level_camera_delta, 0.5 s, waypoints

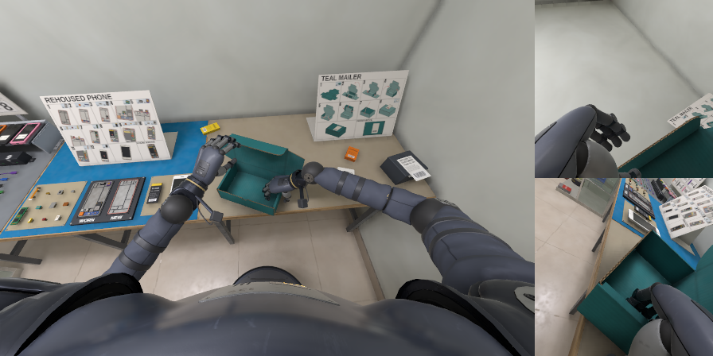R 40 668 329, 0 100 -1, -98 0 20, 55, tips 15 12 124, 21 82 125, 4 83 125, -13 82 122, -28 83 109. L -100 420 361, 45 48 75, -23 88 -42, 37, tips 15 -21 124, 21 -73 126, 4 -73 125, -13 -74 122, -27 -76 110. Base. Head 1 57. Camera 1507, 0 84 54, 100 0 0

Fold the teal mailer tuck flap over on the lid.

R505502498502507506486t500508500i500493500m500493500r500490500l500489500 L416545541472478489525t500513500i500488500m500488500r500488500l500488500 B500500500 E499500
